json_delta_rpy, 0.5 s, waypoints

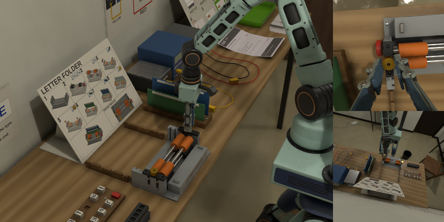R 445 -1 110, 1 -1 -100, -20 98 -1, 24. Base. Camera -127 1247 1150, 38 -72 -58, -88 -47 0

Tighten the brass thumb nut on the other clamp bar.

{"arm": {"position": {"x": 0.0, "y": 0.0, "z": -1.0}, "rotation": {"roll": 0.6, "pitch": -0.2, "yaw": -41.9}, "grip": 0.00}, "base": {"forward": 0.0, "left": 0.1, "turn_left": 0.0}}
